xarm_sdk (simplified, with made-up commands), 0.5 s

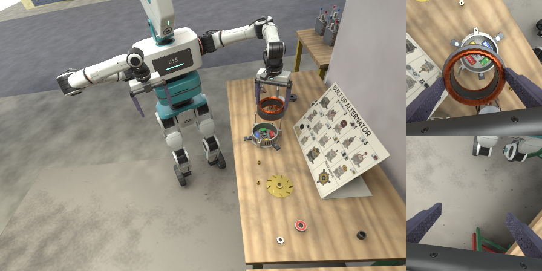R 333 -167 277, 0 0 -100, 0 100 0, 128. L 530 331 217, 0 0 -100, -79 -62 0, 119. Base. Camera 1207 -165 887, -69 15 -71, 37 92 -16
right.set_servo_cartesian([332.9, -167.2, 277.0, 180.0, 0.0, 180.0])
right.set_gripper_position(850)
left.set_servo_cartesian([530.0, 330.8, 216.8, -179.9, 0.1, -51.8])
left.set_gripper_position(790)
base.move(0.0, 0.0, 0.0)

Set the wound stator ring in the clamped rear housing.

right.set_servo_cartesian([332.3, -167.5, 277.0, 179.9, 0.0, 180.0])
left.set_servo_cartesian([528.4, 301.7, 146.2, -179.9, 0.1, -52.8])
left.set_gripper_position(722)
base.move(0.2, 0.0, 0.0)
